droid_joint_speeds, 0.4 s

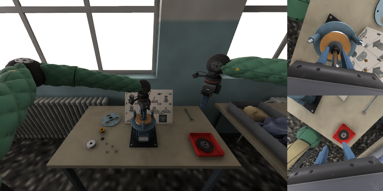R joints 116 65 -106 122 -78 90 6, 634 -328 372, 0 0 -100, 77 -64 0, 46. L joints 102 27 -110 106 97 -74 5, 721 0 217, 0 0 -100, 94 33 0, 38. Torso joints 681. Base. Head 0 30. Camera 154 -3 705, 86 0 -51, 0 -100 0

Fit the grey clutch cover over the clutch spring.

[0.00, 0.00, 0.00, 0.00, 0.00, 0.00, 0.00, 0.58, 0.15, 0.02, 0.08, 0.01, 0.16, -0.12, -0.04, 0.66, -0.003, 0.000, 0.000, 0.000, 0.00, 0.00]
